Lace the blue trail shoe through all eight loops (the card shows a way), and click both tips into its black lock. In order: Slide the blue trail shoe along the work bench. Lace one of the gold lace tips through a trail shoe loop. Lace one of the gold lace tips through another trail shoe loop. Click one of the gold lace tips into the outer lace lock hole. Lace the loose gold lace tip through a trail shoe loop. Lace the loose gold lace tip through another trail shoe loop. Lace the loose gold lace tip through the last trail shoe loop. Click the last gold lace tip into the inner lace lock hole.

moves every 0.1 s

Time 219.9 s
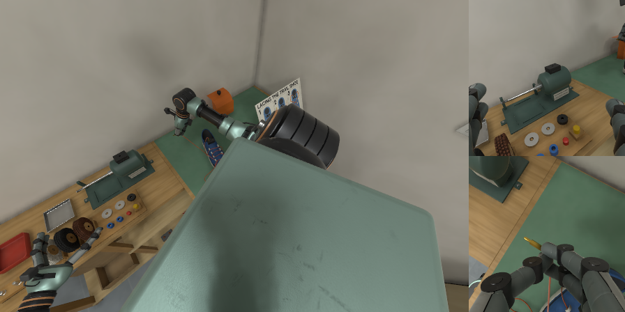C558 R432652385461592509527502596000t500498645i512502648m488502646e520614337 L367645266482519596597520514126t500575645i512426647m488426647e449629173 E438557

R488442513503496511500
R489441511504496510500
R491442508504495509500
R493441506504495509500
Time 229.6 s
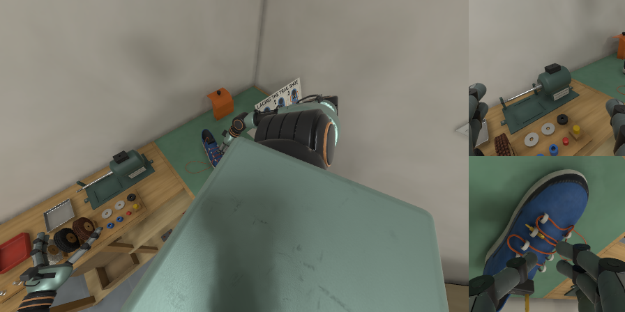C558 R484681377454589500473486405029t500476649i512523650m488523650e569587343 L367645266482519596597520514126t500575645i512426647m488426647e448629174 E438557

Rt500451501i500547501m500547501
Rt500457496i500544496m500544496
Rt500475494i500528494m500528494
Rt500487496
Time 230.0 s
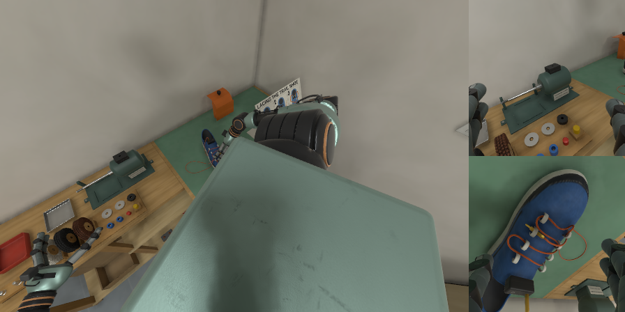C558 R484681377454589500473486405125t500428647i512570648m488570648e570587343 L367646266482519596597520514126t500575645i512426647m488426647e449629174 E438557

hold
hold
R502501499489518500500t500508500i500492500m500492500
R503503499479535500500t500512500i500488500m500488500
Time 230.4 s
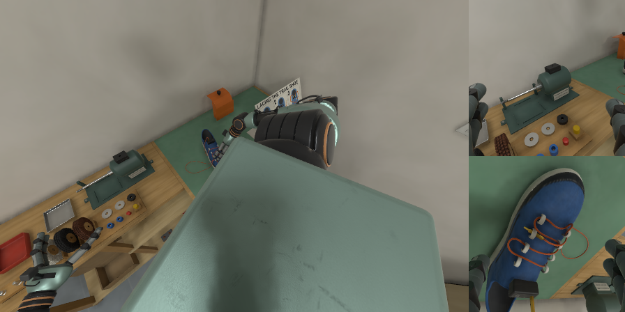C558 R485682377454589499458477412122t500429646i512569647m488569647e569587343 L367645266482519596597520514126t500575645i512426647m488426647e449629174 E438557

R504504499474544500500t500511499i500488500m500488500
R504503499475543500500t500509499i500489500m500489500
R505503499474544500500t500507500i500489500m500489500
R504503499474544499500t500506500i500489500m500489500
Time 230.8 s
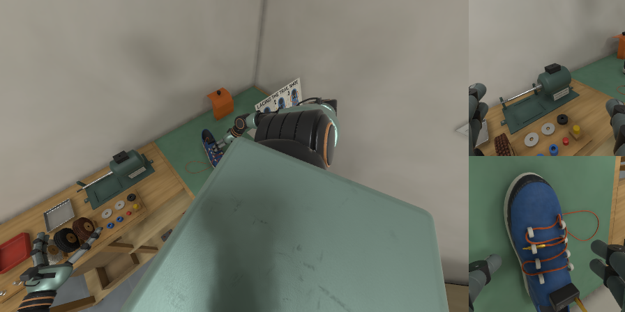C558 R486684377452587495419453465096t500441646i512554647m488554647e569589342 L367645266482519596597520514126t500575645i512426647m488426647e448629174 E438557

R504503499473544499500t500506500i500489500m500489500
R503503499473544499500t500507500i500489496m500489496
R503502499473543499500t500508500i500488492m500488492
R503502499473543498500t500508500i500487486m500487486
